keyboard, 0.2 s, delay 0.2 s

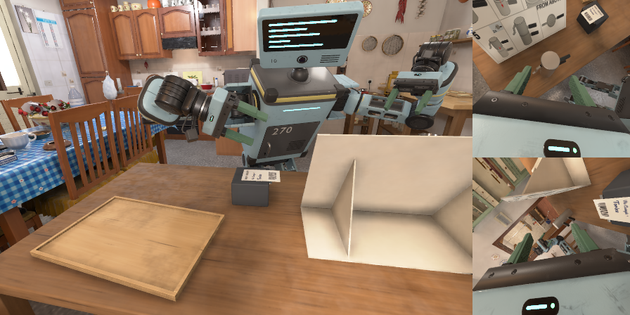R 42 144 543, 91 41 -3, -36 81 46, 76. L 517 136 722, -55 75 -37, -57 -1 82, 76. Base. Camera 389, -1 37 93, 100 3 0

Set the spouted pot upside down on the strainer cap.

esc
